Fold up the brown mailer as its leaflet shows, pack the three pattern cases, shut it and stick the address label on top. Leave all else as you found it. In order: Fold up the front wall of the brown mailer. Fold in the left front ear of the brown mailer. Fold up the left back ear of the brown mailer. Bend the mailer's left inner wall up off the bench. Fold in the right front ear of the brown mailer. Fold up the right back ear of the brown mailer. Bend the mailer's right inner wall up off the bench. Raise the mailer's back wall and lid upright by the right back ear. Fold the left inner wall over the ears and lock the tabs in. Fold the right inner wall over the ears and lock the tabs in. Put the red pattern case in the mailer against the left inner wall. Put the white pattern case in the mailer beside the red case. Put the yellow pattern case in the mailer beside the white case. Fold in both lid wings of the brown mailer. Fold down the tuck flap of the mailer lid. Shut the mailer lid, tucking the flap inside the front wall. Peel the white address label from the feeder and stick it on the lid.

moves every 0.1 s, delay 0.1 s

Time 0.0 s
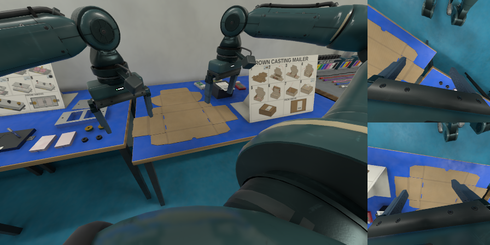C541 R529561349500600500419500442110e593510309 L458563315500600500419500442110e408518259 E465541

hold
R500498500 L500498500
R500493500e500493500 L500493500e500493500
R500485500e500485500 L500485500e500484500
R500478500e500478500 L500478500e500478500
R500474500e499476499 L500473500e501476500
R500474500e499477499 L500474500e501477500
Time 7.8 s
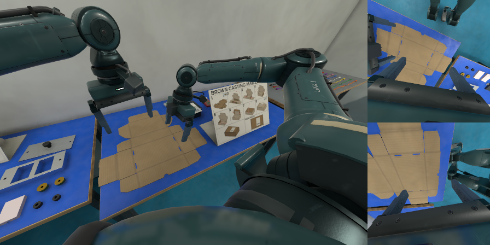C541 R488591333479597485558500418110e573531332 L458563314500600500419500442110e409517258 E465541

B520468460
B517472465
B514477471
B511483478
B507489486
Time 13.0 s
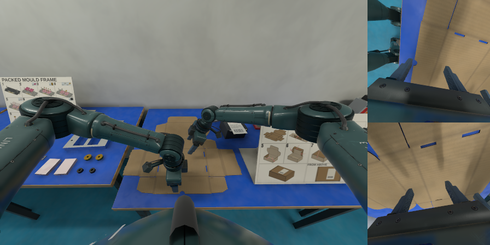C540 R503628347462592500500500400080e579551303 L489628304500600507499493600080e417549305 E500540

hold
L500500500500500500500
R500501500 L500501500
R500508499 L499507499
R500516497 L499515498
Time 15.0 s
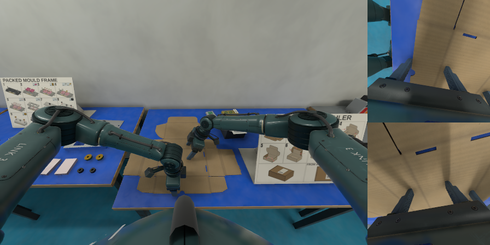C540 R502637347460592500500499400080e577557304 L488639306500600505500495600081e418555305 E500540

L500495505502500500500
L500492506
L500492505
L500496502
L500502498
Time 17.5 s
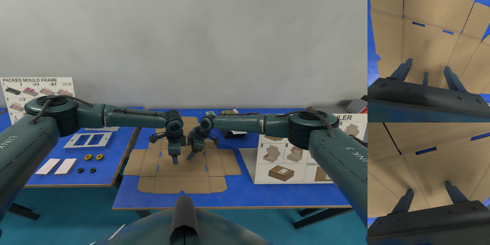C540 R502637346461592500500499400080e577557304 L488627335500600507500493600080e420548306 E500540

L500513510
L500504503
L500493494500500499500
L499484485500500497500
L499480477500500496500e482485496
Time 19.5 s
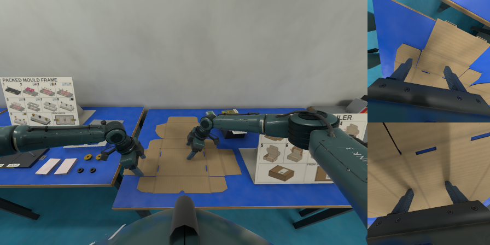C540 R502637346461592500500499400080e577557304 L451630322521598500481504598080e381549282 E500540

L506499524496481501500e514497515
L509500521496482501500
L512500517496482502500
L514501512496482502500
L517501506497482502500
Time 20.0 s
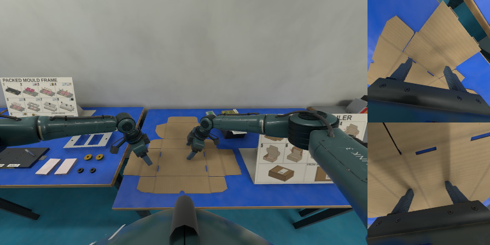C540 R502637346461592500500499400080e577557304 L455629332519598500450510586080e388549289 E500540

L519502501497481501500
L520503496496481501500
L520504492496482501500
L519505486497482502500e511498508
L518507481497482503500
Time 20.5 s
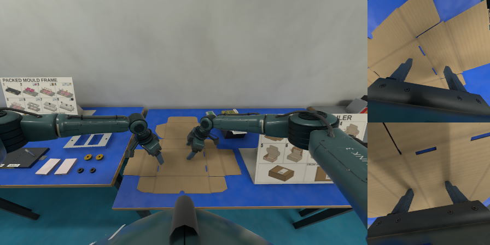C540 R502637346461592500500499400080e577557304 L465630330516599500424513564080e394550294 E500540

L513508479498485502500
L508508480498489500500
L503506488499493500500
L500502498
L495498511499496501500
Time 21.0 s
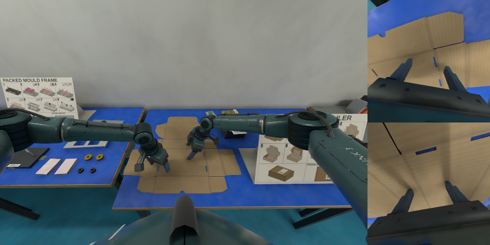C540 R502637346461592500500499400080e577557304 L470633321514599501412512547080e397551296 E500540

L488495523498491501500
L483494533498487502500
L480494540498485503500e504495503
L481498545498484503500e509497506
L483504547498484503500e515502509
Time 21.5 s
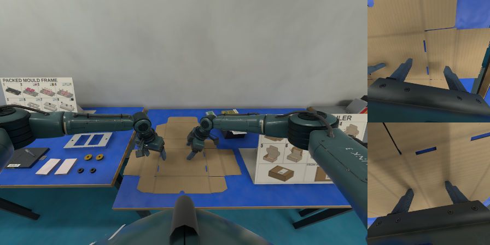C540 R502638346461592500500499400080e577557304 L463630335510599500405510528080e397549297 E500540

L485507548498484502500e521506512
L486507546499485502500
L488506537499488502500
L492506527499491502500
L496504515500495501500
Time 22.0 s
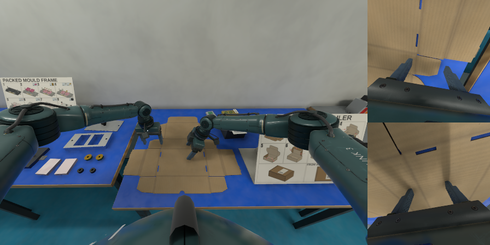C540 R502637346461592500500499400080e577557304 L456632357506600499400506503080e407552302 E500540

L498502506
hold
hold
hold
hold
L500503503
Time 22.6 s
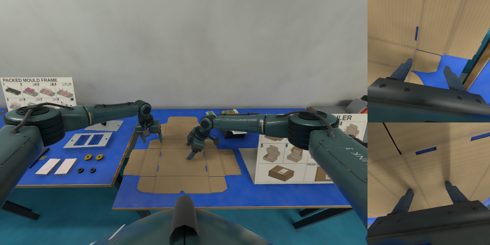C540 R502637346460592500500499400080e577557304 L455632359506600500400506500080e409553302 E500540

hold
L500503503
hold
hold
hold
L505498492500507501500
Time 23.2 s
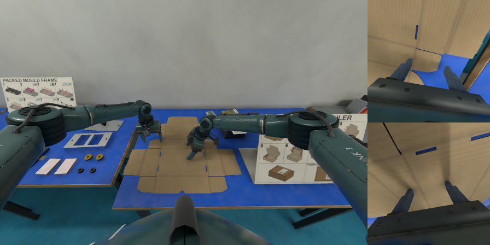C540 R502637346461592500500499400080e577557304 L455632360506600500400506500080e410553303 E500540

L510495484500514501500
L512493480500519501500
L512493479500519501500
L513493478500519501500e494490498
L513493478500520501500e496489499
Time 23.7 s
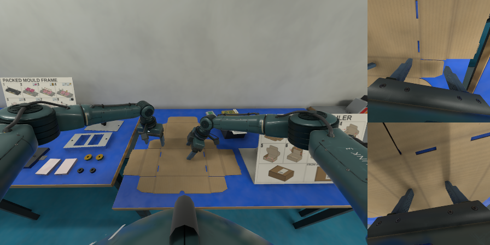C540 R502637346460592500500499400080e577557304 L460629352504600500403504524080e407550302 E500540

Re497503500 L514492479500520502500
L513492479500519502500
L514493478500519501500
L513494479500520501500
L514495479500520501500
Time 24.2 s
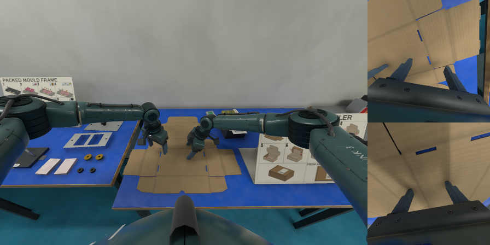C540 R502637346460592500500499400080e577556304 L467624339501600500417501556080e406545301 E500540

L514498478500519501500
L514502476501519501500
L515504476501519501500
L515506476501520501500
L515507476501520501500
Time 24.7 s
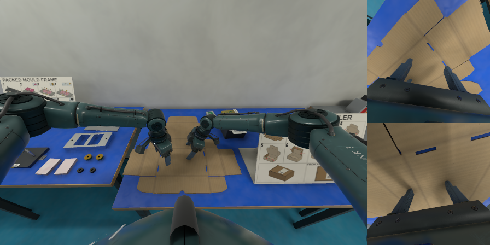C540 R502637346460592500500499400080e577556304 L474623327500600502442498581080e407544302 E500540

L515507475501519500500e509498504
L515507475501519500500
L515507476502519501500
L515508476501519501500
L515509476501519501500
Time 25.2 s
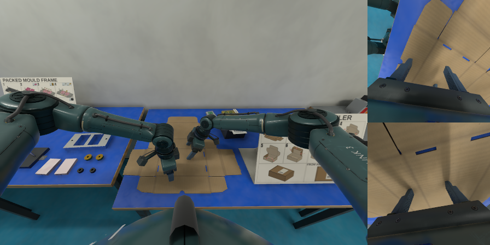C540 R502637346460592500500499400080e577556304 L482627313499600505474495596080e412544304 E500540

L514512478501518500500
L510517485501513500500
L505521494500507500500
L502522500
L500520503
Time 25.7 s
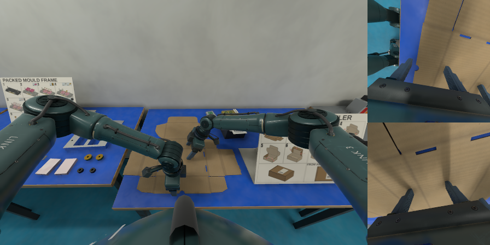C540 R502637346460592500500499400080e577556304 L488633303500600508500492600080e419549306 E500540

L499514506
L500508509
L500505511
L500505514
L499504513
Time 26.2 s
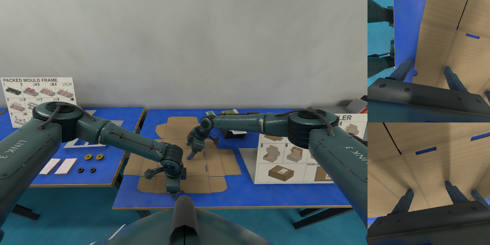C540 R502637347460592500500500400080e577556305 L488639305500600505501495600081e420552306 E500540

L499504510
hold
hold
L499504509
L499503510
L499502510
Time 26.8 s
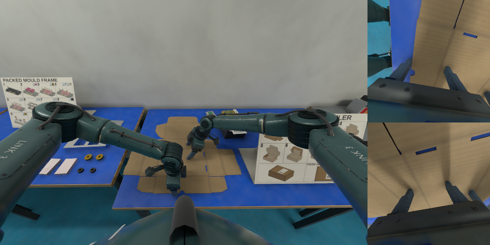C540 R502637347460592500500500400080e577556305 L488639306500600504501496600082e420552306 E500540

L499500510
L499497510
L499494510
L500492508e500490501
L500491508
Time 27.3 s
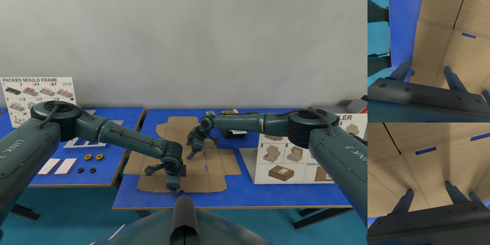C540 R502637347460592500499500400080e577556304 L488638307500600505501495600082e419552306 E500540

hold
L500497508
hold
hold
L499495508
L499493508502500500500
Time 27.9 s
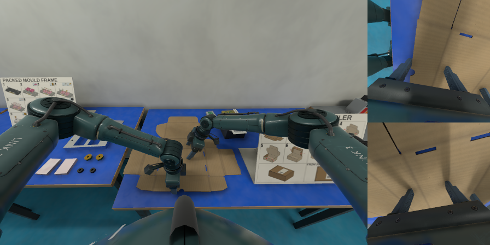C540 R502637347460592500499500400080e577556304 L488636307500600506501494600082e419549306 E500540

L499495504
L499500498
L499504495
L500509492
L500511496
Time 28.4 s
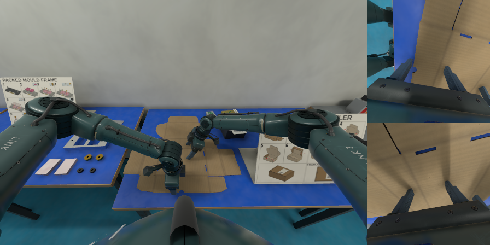C540 R502637347460592500499500400080e577556304 L487635305500600507501493600080e419549306 E500540

L500512499
L500508501
hold
hold
L498503503500498500500
L496504505500496500500
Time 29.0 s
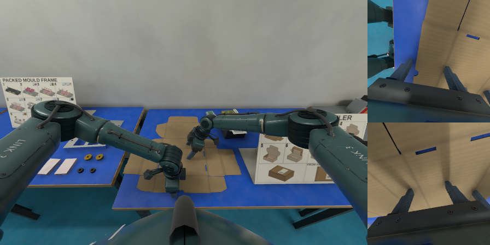C540 R502637347460592500499500400080e577556304 L487639304500600507501493600080e419551306 E500540

L495505508500496500500
L496505510
L496504513502499500500
L497504514
L497502512
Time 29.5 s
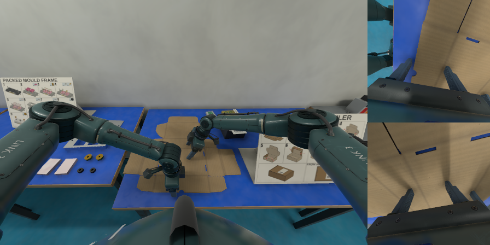C540 R502637347460592500499500400080e577556304 L487639306500600505496495600081e418552306 E500540

L498501510503500500500
L498499509503500497500
L498498509503501492500
R500517495 L499497509503501486500
L500497508503501484500
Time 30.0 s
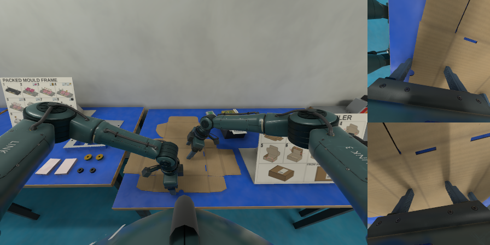C540 R502637347460592500499500400080e577556304 L486638307506600505497495600082e415552305 E500540

L501495509503504486500
L502492509502508490500e484494493
L502489510502508495500
L502487511502505498500
L501486513
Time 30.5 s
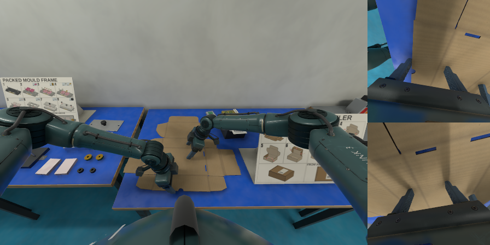C540 R502637347460592500499500400079e577556304 L487636308526596504505494600082e404552300 E500540

L501485515
L501489514
L501495511
hold
L501499509
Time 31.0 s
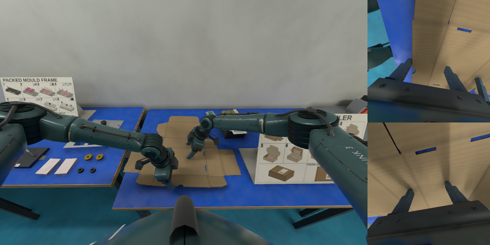C540 R502637347460592500499500400079e577556304 L487631309526596503507495600082e404549300 E500540

R500517495 L501498510
R500517497500500499500 L500492516502500501500
R500517499500502499500 L499485525503499503500
R500517500 L500482534503497506500
L501484540503495508500
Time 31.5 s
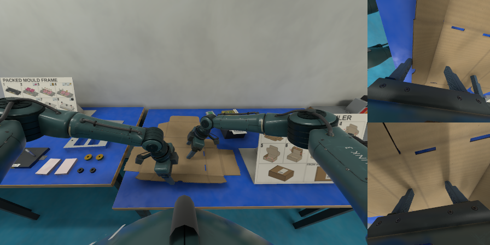C540 R502637348460592501497500400079e577557304 L487627314523597504507495600082e404546301 E500540

L502491544503496510500
L502500544502498511500e531493512
L501510541501499510500e532500511
L500518537501499509500
L500522529501499506500
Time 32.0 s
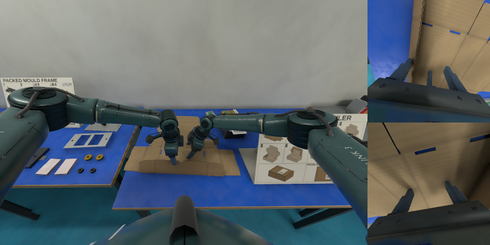C540 R502637348460592501497499400079e576556304 L487625333506600506503494600080e417542306 E500540

L500522521501500504500
L499515512
L499510508
L498502500503499499500
L498492491503499498500
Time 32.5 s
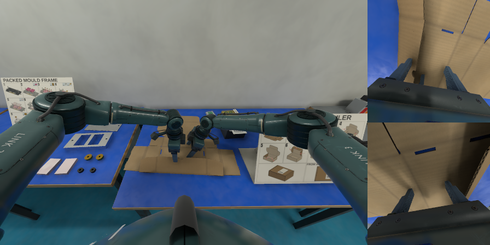C540 R502637348460592501497499400079e576557305 L488630339501600504504496600081e424546308 E500540

L498485480503500496500
L498483471502501495500e476484493
L493486466501501494500e472487491
L487492465500500493500e468493488
L478499468499500493500e462496484
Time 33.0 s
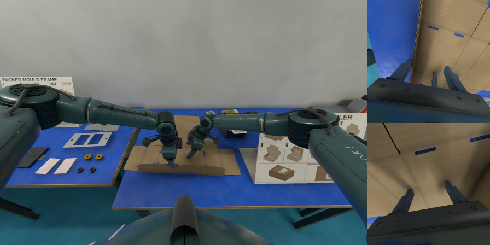C540 R502637348460592501497499400079e576557304 L485622325509599507503492600080e414541305 E500540

L469506473498501494500
L463509486497501495500
L459513496497500496500
L457515502496500498500
L457515504496500498500
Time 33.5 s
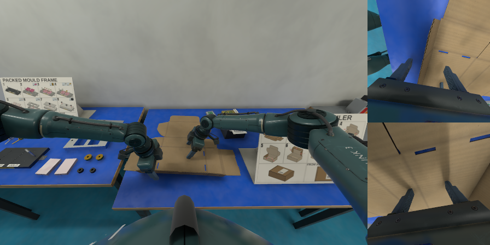C540 R502637348460592501497499400079e577556304 L468626315518598504503495600080e393542294 E500540

L459513509496497498500
L463511513496494498500e482503482
L475506522496489499500e494499494
L487501528495484500500
L498499530495482500500
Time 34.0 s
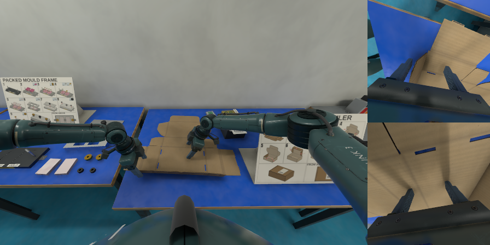C540 R502637348460592501497499400079e577556304 L450630322521598500492502600080e382544284 E500540

L502500528496481501500
L506500525496481501500
L510499521496481501500
L513499517497482502500
L515500512497482502500
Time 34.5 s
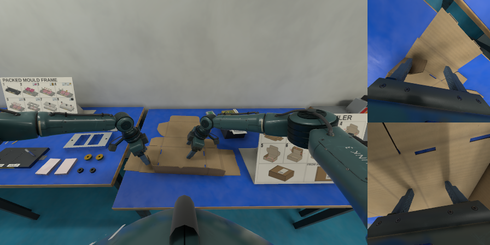C540 R502637348460592501497499400079e577556304 L453629334520598499459509591080e388545290 E500540

L518501506497481502500e516495513
L519502501496481501500
L520502496497481501500
L520504491497481501500
L520506485497482502500
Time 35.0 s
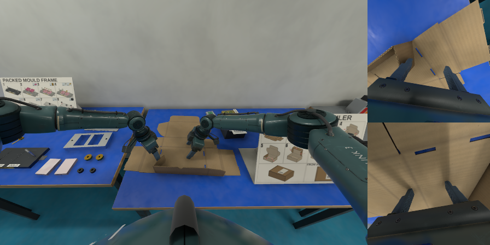C540 R502637348460592501497499400079e577556304 L462630335517599500431512571080e396544296 E500540

L517508480497482503500
L513509478497485502500
L508508480498488500500
L504506488
L500503498499497500500
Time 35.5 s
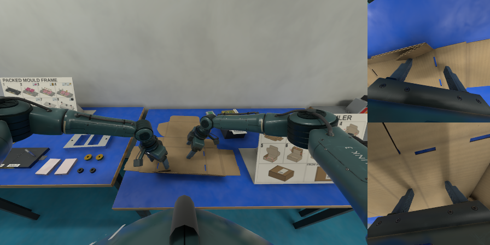C540 R502637348460592501497499400079e576556304 L469633324514599500414512550080e400544298 E500540

L494499511498495501500e501496501
L489495522498491502500e502495501
L484493534498487503500e502495501
L482495541498485503500e507498504
L483499546498484503500
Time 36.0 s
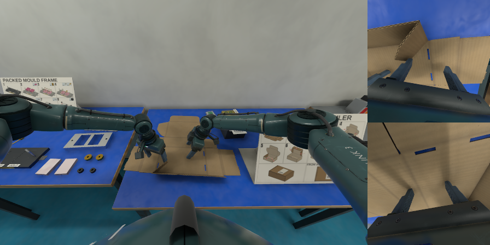C540 R502637348460592501497499400079e576556304 L464630334511599500407510536080e400543299 E500540

L484503548499484503500
L486507548499484503500
L487507546499485502500
L489507537499488502500
L492505528500491501500
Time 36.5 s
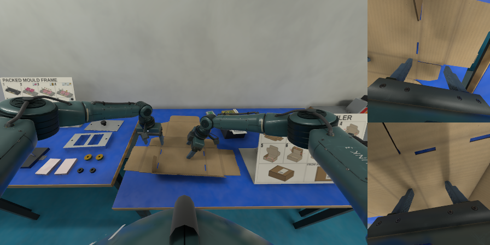C540 R502637348460592501497499400079e576556304 L457632357507600500401507509080e409547303 E500540

L496504516500495501500
hold
hold
hold
L501508503500501500500
